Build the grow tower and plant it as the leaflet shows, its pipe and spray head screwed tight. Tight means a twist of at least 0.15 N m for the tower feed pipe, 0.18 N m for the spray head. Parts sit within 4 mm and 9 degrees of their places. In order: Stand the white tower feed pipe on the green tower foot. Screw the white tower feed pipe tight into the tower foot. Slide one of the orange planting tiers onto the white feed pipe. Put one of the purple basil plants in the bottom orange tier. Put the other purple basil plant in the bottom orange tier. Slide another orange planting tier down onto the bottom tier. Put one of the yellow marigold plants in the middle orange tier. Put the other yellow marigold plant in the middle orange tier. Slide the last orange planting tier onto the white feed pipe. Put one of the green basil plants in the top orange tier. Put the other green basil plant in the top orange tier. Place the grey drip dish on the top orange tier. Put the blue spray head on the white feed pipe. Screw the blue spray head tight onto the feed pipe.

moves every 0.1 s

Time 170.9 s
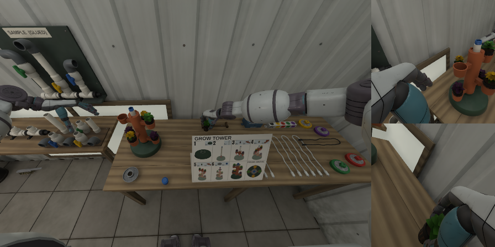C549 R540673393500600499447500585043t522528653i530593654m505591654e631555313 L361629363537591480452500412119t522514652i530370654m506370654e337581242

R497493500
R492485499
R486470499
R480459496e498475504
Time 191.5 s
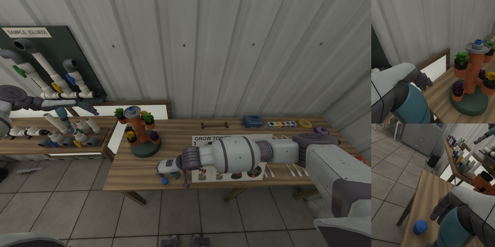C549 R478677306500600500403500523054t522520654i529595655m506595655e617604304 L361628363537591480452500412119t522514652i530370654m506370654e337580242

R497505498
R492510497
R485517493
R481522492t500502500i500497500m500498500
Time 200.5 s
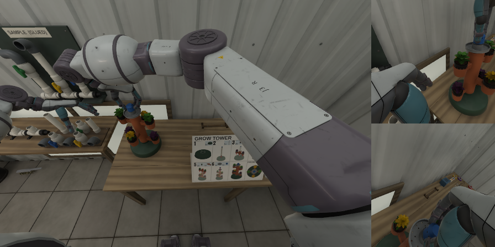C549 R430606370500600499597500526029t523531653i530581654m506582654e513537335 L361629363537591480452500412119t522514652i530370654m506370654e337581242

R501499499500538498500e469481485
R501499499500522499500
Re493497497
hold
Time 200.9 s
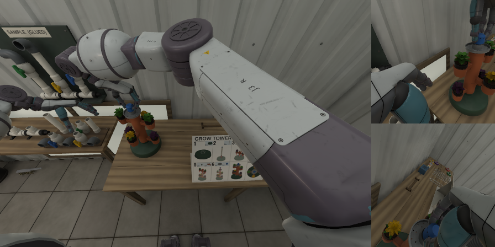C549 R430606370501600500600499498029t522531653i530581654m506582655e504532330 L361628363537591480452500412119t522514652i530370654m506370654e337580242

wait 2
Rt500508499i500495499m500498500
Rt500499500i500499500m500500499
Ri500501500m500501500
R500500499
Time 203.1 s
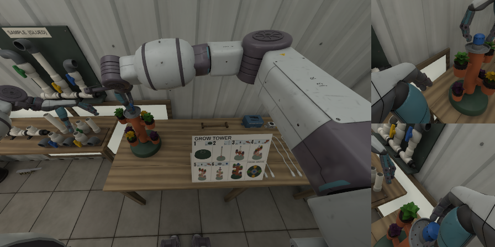C549 R429607369502600501452501588047t521524653i529592655m506592655e555538342 L361628363537591480453500412119t522514652i530370654m506370654e336580242

R501500500499454502500
R501499501499460502500e525488498
R500500499498464501500e513474497
R500499500499465501500e505470497
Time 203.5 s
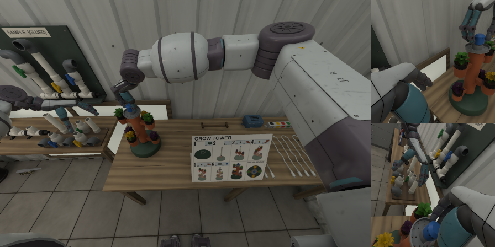C549 R429607369501600501413501549047t521524653i529592655m506592655e564534341 L361628363537591480452500412119t522514652i530370654m506370654e336580242

R500499501499467501500e503491498
R501501501498468501500
R501501501498468501500
R501501502498467501500
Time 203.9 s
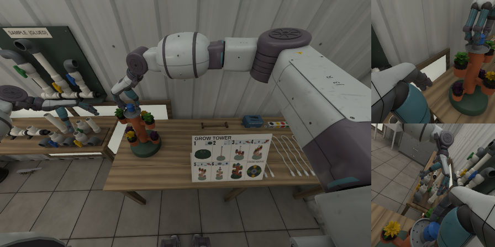C549 R430607369500600501400500506047t521524653i529592655m506592655e565537342 L361629364537591480452500412119t522514652i530370654m506370654e337581242

R501500501499465500500e486534502
R500499500499463500500
R499500499499460500500e468524501
R500501500499455499500
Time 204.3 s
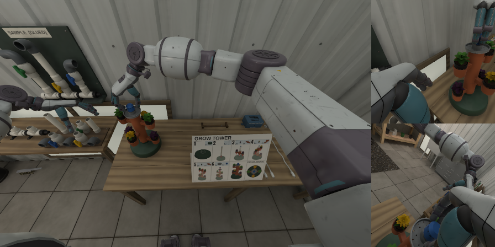C549 R430607369499600501411499455047t521524653i529592655m506592655e558550342 L361628363537591480452500412119t522514652i530370654m506370654e337580242

R500501501500450499500
R500500501500446499500e432503495
R499501501499443498500t500502500i500498500m499499500
R499498500500451498500t500505500i500495500m499495500
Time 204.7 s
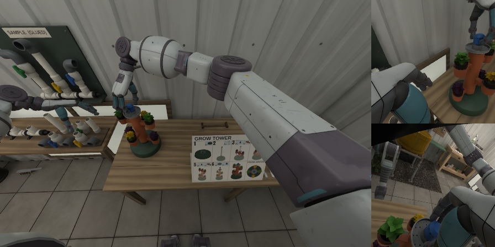C549 R430607370498600500465499406045t521525653i529591655m506591655e534553340 L361628363537591480452500412119t522514652i530370654m506370654e336580242

R498499499500465498500t500508500i500492500m500492500e449491489
R500499500500481498500t500510500i500490500m500490500
R501498500500492498500t500504500i500494500m500495500
R502500500t500500499i500498500
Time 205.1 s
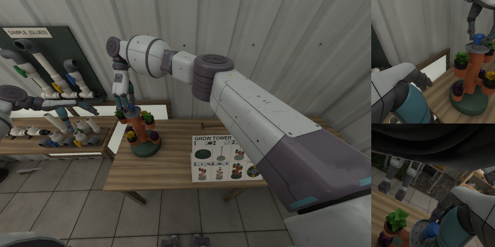C549 R430607370499600499489499401032t521530654i529583655m506582655e521551337 L361629364537591480452500412119t522514652i530370654m506370654e337581242

Rt501508498i500494498m500499499
Rt502518496i500489497m500496498
Rt503525493i500485495m501493497
hold
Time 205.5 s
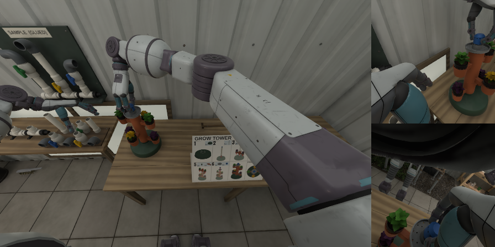C549 R431607370500600500488500401029t521533653i530582654m506582654e521551337 L361629364537591480452500412119t522514652i530370654m506370654e337581242

R500500500500506500500i500484495m501492497
R500499499500518500500
R501500499501532500500e542504510
R501500499501544500500
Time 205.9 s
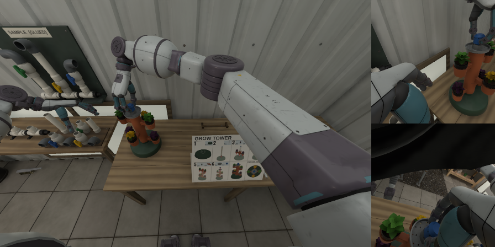C549 R430608370501600501460501408028t522533653i531582654m506582654e529552339 L361629364537591480453500412119t522514652i530370654m506370654e337581242

R501499499500552501500e567502511
R500500499499554502500
R500499500500552502500e561490505
R499499500500547502500
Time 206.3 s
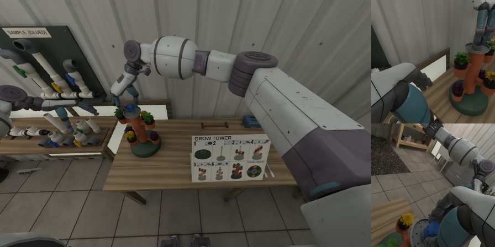C549 R430607369501600500410501457028t522533653i531582654m506582654e552551342 L361628363537591480453500412119t522514652i530370654m506370654e336580242

R499499500500543502500e539474500
R499499500500539501500
R500499500501536501500
R499499500501533501500e511460497
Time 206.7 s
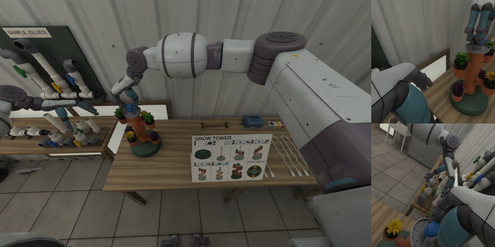C549 R430607369501600500400501508028t522533653i531582654m506582654e564539342 L361628363537591480453500412119t522514652i530370654m506370654e337580242

R499499500501532501500e505464497
R499499500500532501500e502483498
R499499501500532501500e502508501
R500499501501533500500e500526502
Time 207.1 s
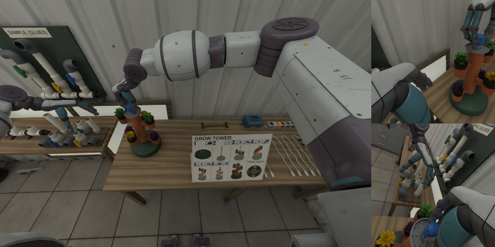C549 R429607369500600499413500550028t522533653i531582654m506581654e565532341 L361628363537591480452500412119t522514652i530370654m506370654e337580242

R499499501501536500500e494541503
R499499501501543500500e483548502
R499499502500551500500
R499499502501555499500
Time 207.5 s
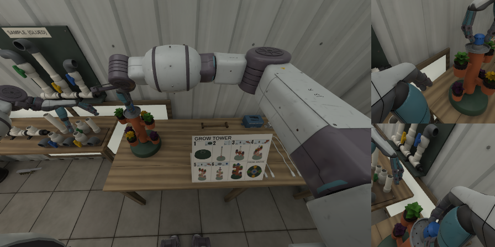C549 R429607369499600499458501591028t523533653i531582654m506581654e560548342 L361628363537591480452500412119t522514652i530370654m506370654e336580242

R499499502501557498500
R500499501501557498500e441495497
R500499502501557498500e439496494
R500499502501557498500e439496491
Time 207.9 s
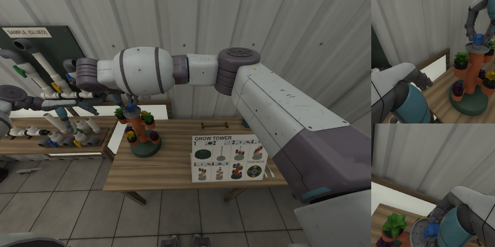C549 R429607370499600500534501594028t522532653i531581654m506581654e539548341 L361628363537591480452500412119t522514652i530370654m506370654e337580242

R501499501500557498500e441490488
R501499501500557498500e443479486
R501498501500554498500e448469485
R501498501500543498500e460471487
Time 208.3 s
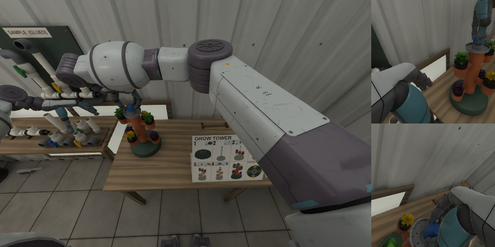C549 R429608370499600501589501545028t522532653i531581654m506581654e518542337 L361629363537591480452500412119t522514652i530370654m506370654e337580242

R501498501499529499500e473478490
R501498500499515499500
hold
R501498500
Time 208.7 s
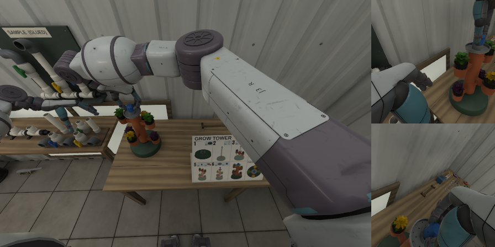C549 R429608370500600500596500528028t521532653i531581654m506581654e511537334 L361628363537591480452500412119t522514652i530370654m506370654e337580242

Rt504524494i498485496m500493498
Rt504523494i498486496
Rt502511498i499493498m500497499
Rt499500500i501499500m501500500
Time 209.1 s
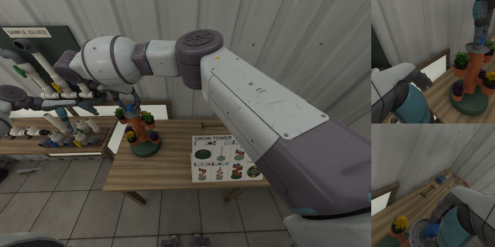C549 R430607370500600500596500528029t522532653i530582655m506581654e511537334 L361628363537591480452500412119t522514652i530370654m506370654e337580242

Rt499499500i501500500m501501500
R500499500500499500500i501500500
Rt500500499i500501499m500501499
Rt500500499i500502499m500502499
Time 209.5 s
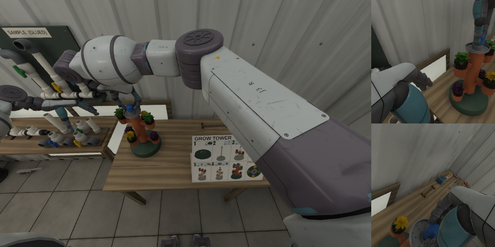C549 R430607370500600500596500529033t522529653i531583654m506583654e511537334 L361628363537591480452500412119t522514652i530370654m506370654e337580242

R500500500500491500500t500496500i500506500m500506500
R500500500500478500500t499493500i500508500m500509500
R500500499500464500500t500495500e528495510
R500500499499453500500t500498500i499503500m499503500e540502513
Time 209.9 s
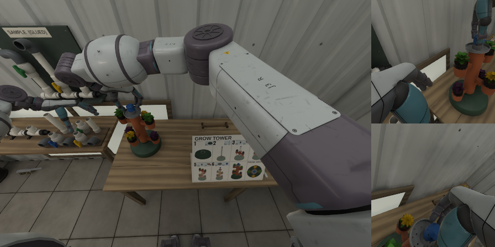C549 R429607370501600500580499559047t521524653i531591654m506592654e516534336 L361628363537591480452500412119t522514652i530370654m506370654e337580242

R500500499499446500500e551514515
R500499499500444501500e558518514
R501500498500444501500e561520512
R501501499500443501500
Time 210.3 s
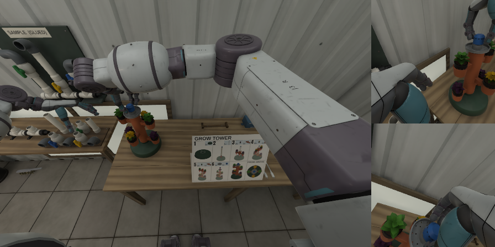C549 R429607370501600500516500599047t521524653i530591654m505592654e536540341 L361628363537591480453500412119t522514652i530370654m506370654e337580242

R501500499500443501500i500501500
R501500499499443502500
R501500499499446502500
R501500500499449502500e541506499
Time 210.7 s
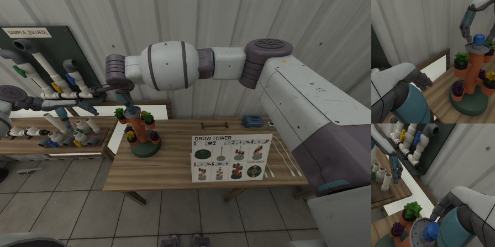C549 R429607369501600501443500582047t521524653i530592654m505592654e558543342 L361628363537591480453500412119t522514652i530370654m506370654e336580242

R500500500499453501500e529490498
R500499500499459501500e517473498
R500499500499465502500e509473498
R500499500498468502500e504487499
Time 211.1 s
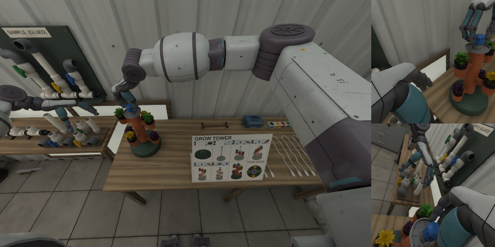C549 R430607369501600501409500540047t521524653i530592654m505592654e566535341 L361628363537591480452500412119t522514652i530370654m506370654e337580242

R501500501498468501500
R501500502499468501500
R501502501499467500500
R501501501499466500500e486531501
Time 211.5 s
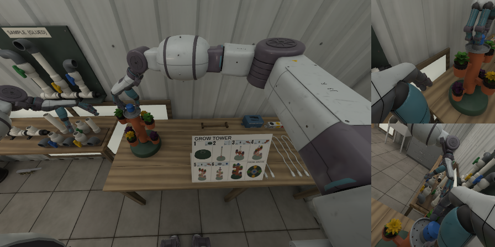C549 R430607369500600501400500496047t521524653i530592654m505592654e565542341 L361628363537591480452500412119t522514652i530370654m506370654e336580242

R500500500499462500500
R500499500499460500500
R500501499499455499500e456519500
R500500500499451499500
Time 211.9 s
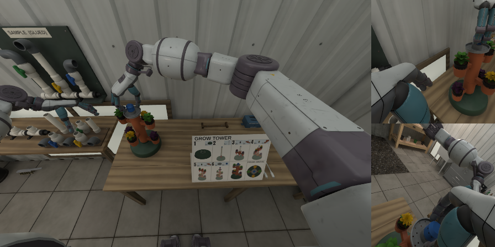C549 R430607369499600501418500442047t521524653i530592654m505592654e554553342 L361628363537591480452500412119t522514652i530370654m506370654e336580242

R499500500499447499500e434502495
R499501501499445498500
R499499500500450498500t500503500i500498500m500497500
R499500499500463498500t500507500i500494500m500494500e448491489
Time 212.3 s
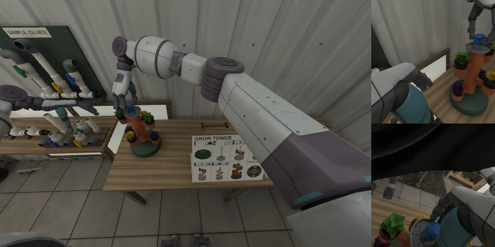C549 R431607370498600500475499403044t521526653i530591654m505590654e529553339 L361629363537591480452500412119t522514652i530370654m506370654e337580242

R500500499500478498500t500510500i500491500m500491500
R501499500501490498500t500510500i500489500m500490500
Rt500501500i500501500m500501500
Rt501508498i500498499m501501500
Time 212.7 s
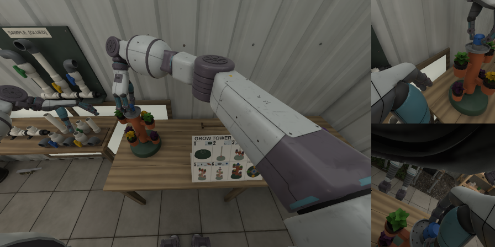C549 R430607370499600500488500401033t521531653i530585654m505584654e521551337 L361629364537591480452500412119t522514652i530370654m506370654e337581242

Rt502517495i500492497m501498498
Rt502520494i500488497m500495498
Rm500494498
R500499499500503500500t502520494i499487497m500492498
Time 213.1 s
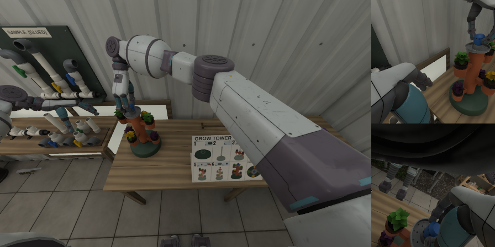C549 R431607370500600500488500401029t521534652i530583654m506584654e521551337 L361629363537591480452500412119t522514652i530370654m506370654e337581242

R500499499500514500500
R500499499500527500500
R500499499500541500500t501521494e553506511
R500499499500550501500
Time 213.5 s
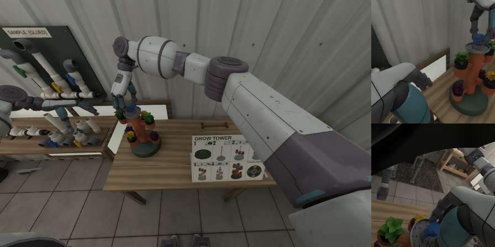C549 R430607369501600500449501414029t522534653i530582654m506583654e532553340 L361629363537591480453500412119t522514652i530370654m506370654e337580242

R500499499500554501500e569499508
R499499500500553502500
R499499500500548502500e553479502
R499499500500543502500
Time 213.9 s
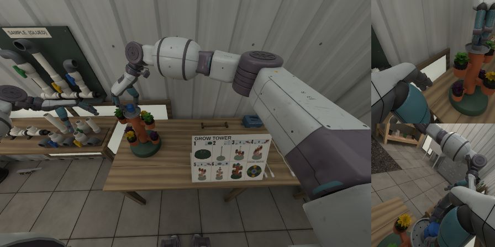C549 R430607369501600500406501467029t521534653i530582654m506583654e556550342 L361628363537591480453500412119t522514652i530370654m506370654e336581242

R499499501501540501500e530462500
R499499501501537501500
R499499501501533501500e511458497
R499499501500532501500
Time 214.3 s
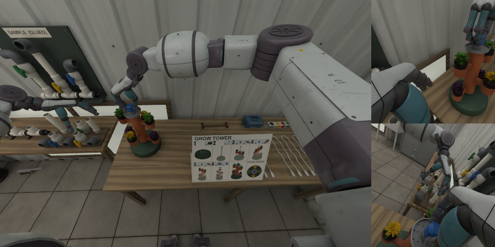C549 R430607369500600500401500516029t522534653i530582654m506583654e565536342 L361628364537591480452500412119t522514652i530370654m506370654e337581242

R499499501500532501500e501475497
R499499501500532500500e501501500
R499499502501533500500e500523503
R499499502501534500500e496535503
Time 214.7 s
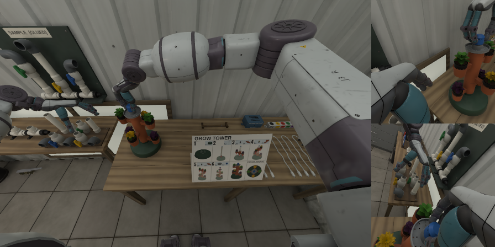C549 R429608369500600500418500557029t522534653i530582654m506583654e565533341 L361628363537591480452500412119t522514652i530370654m506370654e337580242

R500499502501540500500e488541503
R500499503500547500500
R499499503501553499500
R499499503501555499500
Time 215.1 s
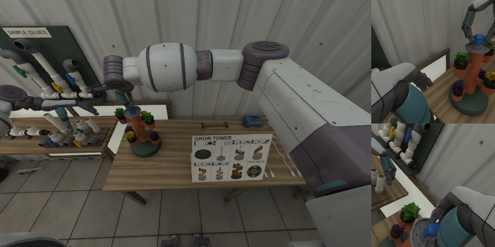C549 R429607369499600499469501595029t522533653i530582654m506582654e557544342 L361628363537591480452500412119t522514652i530370654m506370654e337580242

R500499502501556499500e444493498
R501499502500557499500e441492495
R501499503500557498500
R501499502500557498500e441510489
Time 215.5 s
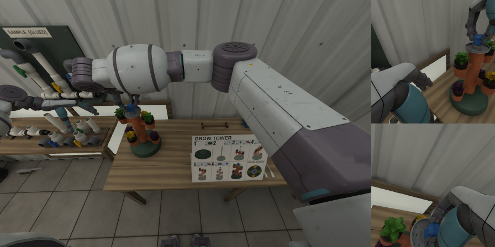C549 R429608370499600499545501589029t522533653i530582654m506582654e536545341 L361628363537591480452500412119t522514652i530370654m506370654e337580242

R502499501500557498500e444501487
R502499501500556498500e446479485
R502498501500547498500e455469486
R502498500500535499500e468474489
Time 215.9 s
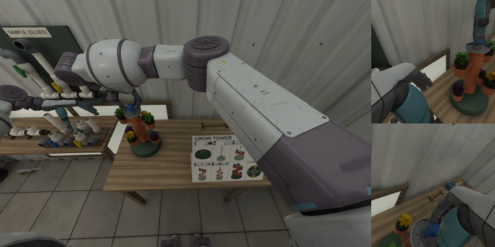C549 R430608370500600500592500539029t521533653i530582654m505582654e516540335 L361629363537591480452500412119t522514652i530370654m506370654e337580242

R502498500500520499500
Re492493497
hold
hold
